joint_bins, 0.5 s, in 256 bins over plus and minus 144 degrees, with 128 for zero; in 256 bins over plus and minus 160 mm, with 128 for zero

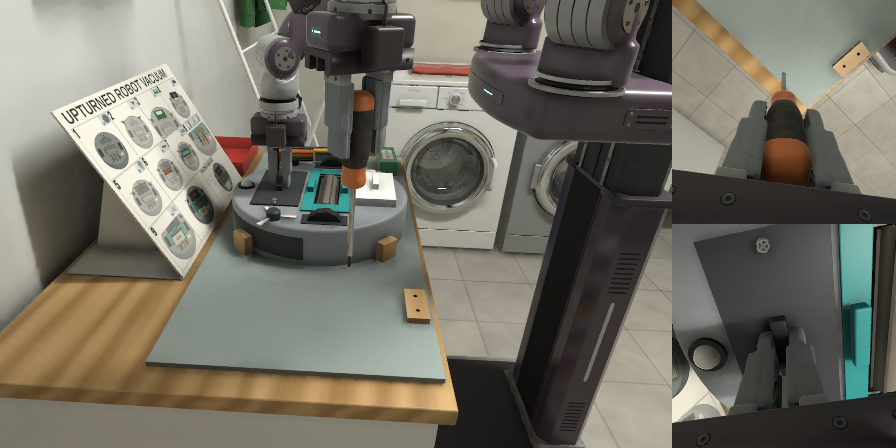R joints -30 61 22 50 1 47 -60, 513 78 95, 0 1 -100, -100 1 0, 11. L joints 37 15 26 90 0 48 87, 381 432 286, 1 0 -100, -83 -56 0, 30. Torso joints 792. Base. Camera 386 914 436, 2 -89 -46, -100 -4 3

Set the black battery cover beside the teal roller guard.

128 127 128 128 128 129 128 1 128 128 128 128 128 128 128 56 128 128 128 128
